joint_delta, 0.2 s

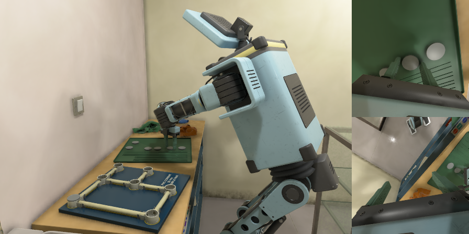R joints 109 73 -63 140 104 -104 84, 323 -299 1006, 0 0 -100, 27 96 0, 110. L joints 92 -2 -83 59 -115 84 -35, 539 -38 746, -1 1 -100, -100 9 1, 52. Torso joints 405. Base. Camera -297 1074 1249, 57 -79 -23, -82 -58 -2

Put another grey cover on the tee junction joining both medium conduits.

L501498498498498502502479 B500500500
